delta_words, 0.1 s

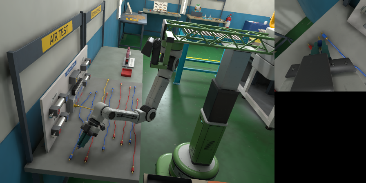R -210 872 893, -41 72 -55, -81 0 59, 14. Base. Camera 953, 6 49 87, 99 -12 0

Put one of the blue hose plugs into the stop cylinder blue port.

R right 23 up 10 away 36 cw 10 close 14 B500500500
